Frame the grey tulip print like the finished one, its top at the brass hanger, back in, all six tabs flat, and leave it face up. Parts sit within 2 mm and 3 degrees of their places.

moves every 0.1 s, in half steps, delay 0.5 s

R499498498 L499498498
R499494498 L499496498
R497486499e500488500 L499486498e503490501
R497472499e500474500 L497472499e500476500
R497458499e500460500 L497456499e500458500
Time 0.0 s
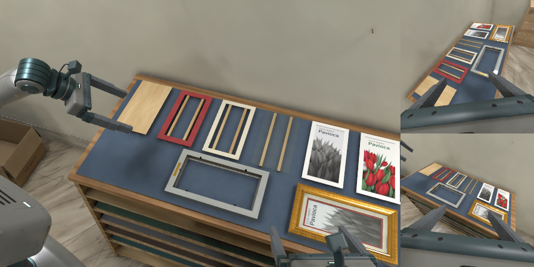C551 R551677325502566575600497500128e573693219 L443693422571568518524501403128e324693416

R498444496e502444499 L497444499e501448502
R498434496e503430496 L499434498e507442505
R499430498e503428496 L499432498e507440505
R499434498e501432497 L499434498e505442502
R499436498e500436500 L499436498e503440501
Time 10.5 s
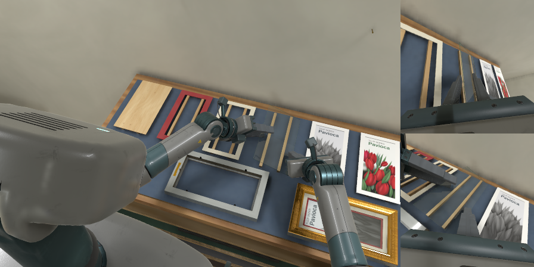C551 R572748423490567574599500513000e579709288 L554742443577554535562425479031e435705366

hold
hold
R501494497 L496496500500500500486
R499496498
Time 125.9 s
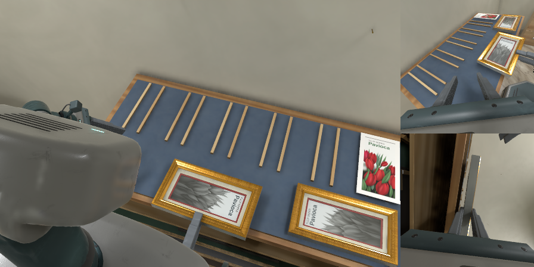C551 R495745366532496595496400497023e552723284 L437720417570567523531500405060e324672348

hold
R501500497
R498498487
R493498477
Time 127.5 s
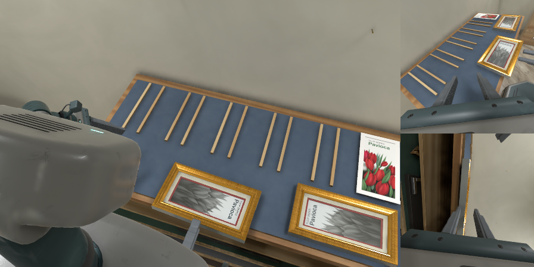C551 R493744359532507594509401505040e553724278 L437720417570567523531500405060e324672348

R524498562
R523498560
R519498548
R514498533
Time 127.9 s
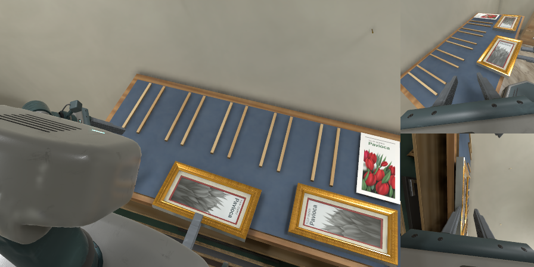C551 R494742362532511594513401507040e555723281 L437720417570567523531500405060e324672348

R504492507
R496486487e499500503
R490478465501500502500e498502492
R486470449500500504500
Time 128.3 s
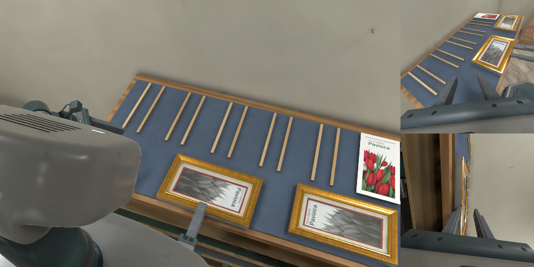C551 R497742371532511594513401507040e556721285 L437720417570567523531500405060e324672348

R485460436502498517500
R485448427504498531500
R486444422506496544500
R487442424506496548500
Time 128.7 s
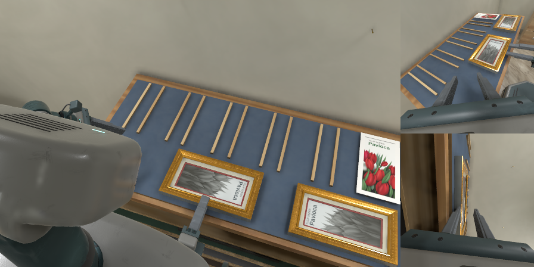C551 R498741375532511594513401507040e557720287 L437720417570567523531500405060e324672348

R490448434507496546500e516500459
R492456446506498539500e512498470
R494470465504500527500
R499484480503500514500
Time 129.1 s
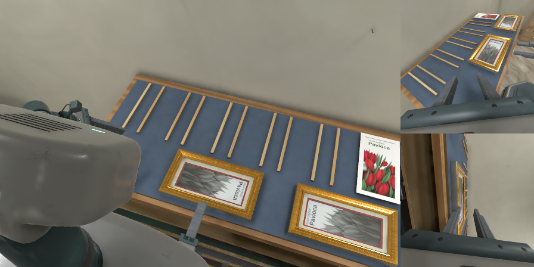C551 R496736366530513595520402507040e558721283 L437720417570567523531500405060e324672348

hold
hold
hold
hold
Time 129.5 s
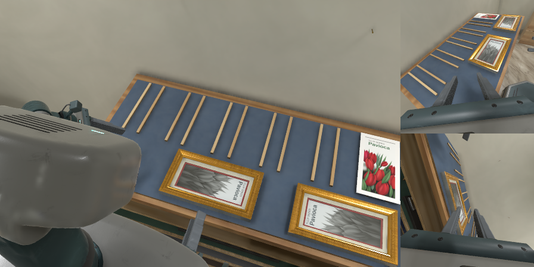C551 R494728356524517596544410505040e560721275 L437720417570567523531500405060e324672348

hold
hold
hold
hold
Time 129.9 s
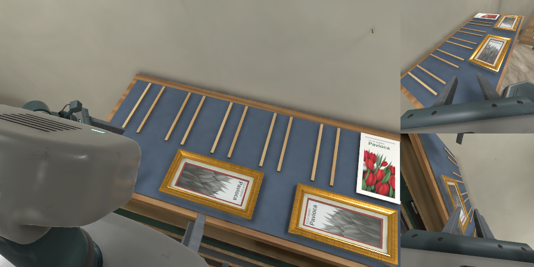C551 R494726354523517596549413504040e561721274 L437720417570567523531500405060e324672348

hold
hold
hold
hold
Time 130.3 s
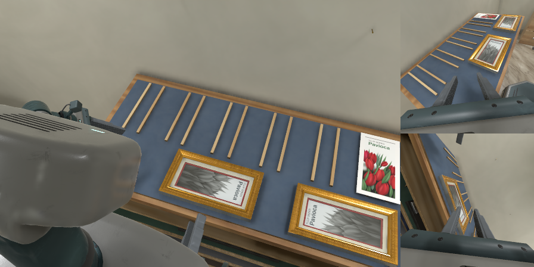C551 R494726354523517596549413504040e561721274 L437720417570567523531500405060e324672348

hold
hold
hold
hold
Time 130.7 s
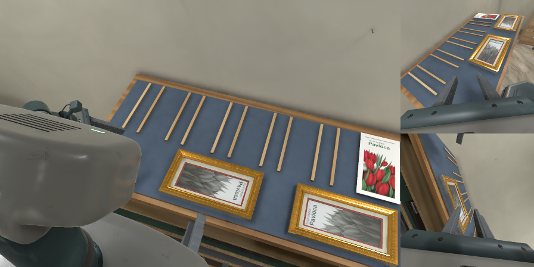C551 R494726354523517596549413504040e561721274 L437720417570567523531500405060e324672348

done
